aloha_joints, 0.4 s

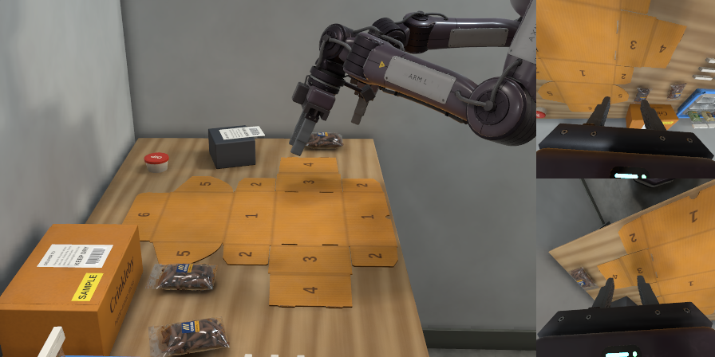R joints -15 18 -7 112 -19 -80 41, 419 -245 965, 27 -14 -95, 14 98 -11, 41. L joints 17 16 -41 97 -4 -90 55, 519 98 1018, 38 20 -91, -21 97 12, 54. Torso joints 945. Base. Camera 339 1279 1501, 18 -89 -42, -98 -19 -2
[0.300, 0.282, -0.722, 1.694, -0.066, -1.569, 0.957, 0.49, -0.254, 0.306, -0.126, 1.952, -0.340, -1.402, 0.709, 0.37, 0.945, 0.000, 0.000, 0.000]

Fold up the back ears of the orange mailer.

[0.627, 0.532, -1.364, 1.751, 0.196, -1.467, 1.390, 0.37, -0.300, 0.527, -0.214, 1.962, -0.142, -1.106, 0.834, 0.37, 0.945, 0.000, 0.000, 0.000]
